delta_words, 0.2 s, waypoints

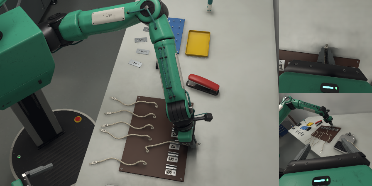R -311 933 357, 77 33 55, 53 17 -83, 110. L 140 1135 586, 30 95 -12, -21 -5 -98, 9. Camera 1162, -5 80 59, 100 6 0

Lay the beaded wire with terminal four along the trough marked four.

R right 0 tipaway 0 L right 3 down 2 near 1 tipaway 0 close 9
